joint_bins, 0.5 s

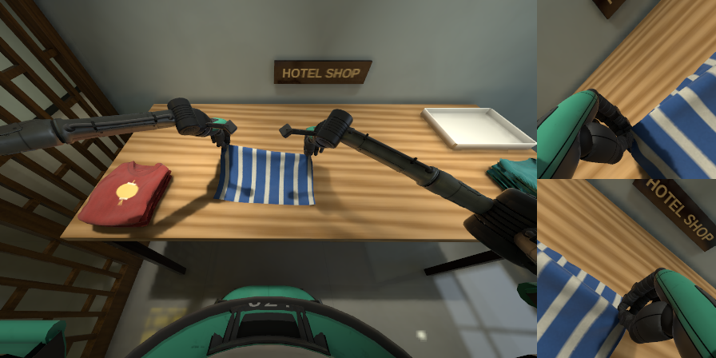R joints 54 41 -61 106 27 -77 61, 545 -133 892, 5 0 -100, 100 -7 5, 0, tips 17 49 120, 20 60 126, 3 55 124, -12 52 122, -27 54 110. L joints 91 48 -103 98 51 -46 55, 580 150 895, 5 -2 -100, -97 24 -5, 0, tips 14 -48 121, 17 -59 126, 4 -53 125, -13 -49 122, -27 -51 109. Torso joints 279. Base. Head 0 48. Camera 116 0 1325, 60 0 -80, 0 -100 0

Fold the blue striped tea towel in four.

125 117 125 99 120 147 124 0 128 128 128 128 128 128 128 128 128 128 128 128 128 128 128 115 110 128 94 129 145 118 0 128 128 128 128 128 128 128 128 128 128 128 128 128 128 128 128 128 128 128 128 128
